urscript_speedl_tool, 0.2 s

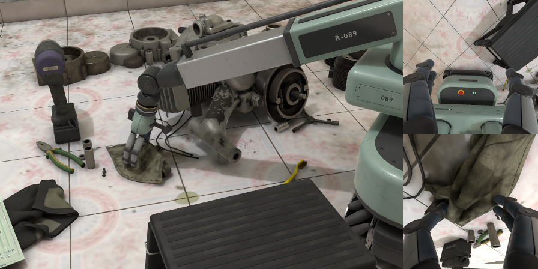R -207 856 1236, -25 97 8, -31 0 -95, 85, tips 0 -52 145, 12 50 147, -12 50 147. L 338 370 526, 0 100 0, -85 0 53, 126, tips 0 75 145, 12 -74 147, -12 -74 147. Camera 895, -2 54 84, 100 3 0

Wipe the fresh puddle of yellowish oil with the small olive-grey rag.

speedl(in_tool([0.008, 0.001, 0.022, 0.00, 0.00, 0.00]), a=5) # right
rq_move(82) # right
set_thumb([0.000, 0.000, 0.000]) # right
set_index([0.000, 0.000, 0.000]) # right
set_middle([0.000, 0.000, 0.000]) # right
speedl(in_tool([0.000, 0.000, 0.000, 0.00, 0.00, 0.00]), a=5) # left
rq_move(0) # left
set_thumb([0.000, 0.000, 0.000]) # left
set_index([0.000, 0.000, 0.000]) # left
set_middle([0.000, 0.000, 0.000]) # left
